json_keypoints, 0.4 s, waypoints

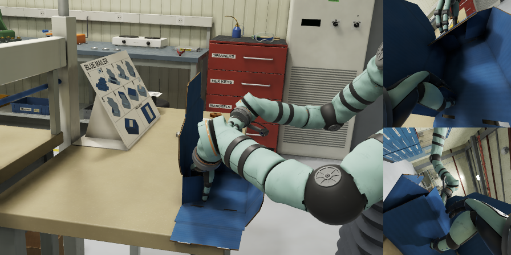R 510 -114 879, 40 53 -75, 3 81 59, 62, tips 13 3 104, 18 78 105, 3 76 105. L 535 60 816, -10 -1 -100, -59 81 5, 0, tips 11 -31 104, 18 -44 105, 4 -44 104. Base. Camera 427 947 1255, 15 -94 -29, -98 -17 4
{"right": {"points": [462.4, -177.3, 968.9, 508.6, -146.9, 854.9, 511.4, -80.9, 902.8], "thumb": [12.8, 3.0, 104.1], "index": [18.3, 78.2, 104.8], "middle": [3.1, 76.1, 105.1]}, "left": {"points": [546.9, 61.3, 935.1, 529.3, 68.5, 816.2, 541.1, 52.3, 815.1], "thumb": [10.8, -31.2, 104.5], "index": [18.4, -43.7, 105.1], "middle": [4.4, -44.0, 103.8]}, "base": [0.0, 0.0, 0.000]}

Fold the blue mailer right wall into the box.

{"right": {"points": [463.5, -175.9, 965.4, 509.4, -145.2, 852.1, 512.4, -82.2, 896.7], "thumb": [12.8, 3.1, 104.1], "index": [18.1, 70.6, 105.5], "middle": [3.0, 76.3, 104.9]}, "left": {"points": [509.0, 58.0, 977.2, 515.5, 86.9, 860.3, 529.5, 66.3, 858.6], "thumb": [11.7, -26.9, 104.2], "index": [18.5, -50.0, 105.2], "middle": [4.4, -49.4, 104.0]}}
